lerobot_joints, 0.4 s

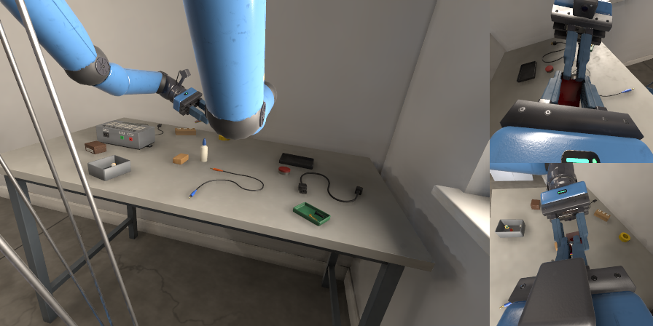R joints -14 27 68 63 -67 -93, 627 109 218, 21 90 -39, 95 -9 30, 10. L joints 11 35 51 67 -95 62, 634 117 200, 7 -93 -37, -94 7 -34, 38. Torso joints 759. Base. Camera -119 -370 401, 85 38 -38, 44 -89 10
{"right_j1.pos": -14.0, "right_j2.pos": 26.7, "right_j3.pos": 68.0, "right_j4.pos": 62.8, "right_j5.pos": -67.5, "right_j6.pos": -93.5, "right_grip.pos": 10, "left_j1.pos": 11.3, "left_j2.pos": 34.6, "left_j3.pos": 51.0, "left_j4.pos": 67.5, "left_j5.pos": -94.9, "left_j6.pos": 61.5, "left_grip.pos": 40, "t1.pos": 759.2, "forward.pos": 0.0, "left.pos": 0.0, "turn_left.pos": 0.0}

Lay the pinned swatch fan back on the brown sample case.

{"right_j1.pos": -15.8, "right_j2.pos": 26.0, "right_j3.pos": 74.1, "right_j4.pos": 56.8, "right_j5.pos": -68.4, "right_j6.pos": -87.8, "right_grip.pos": 25, "left_j1.pos": 11.3, "left_j2.pos": 34.6, "left_j3.pos": 50.9, "left_j4.pos": 67.4, "left_j5.pos": -95.0, "left_j6.pos": 61.5, "left_grip.pos": 30, "t1.pos": 759.2, "forward.pos": 0.0, "left.pos": -0.1, "turn_left.pos": 0.0}
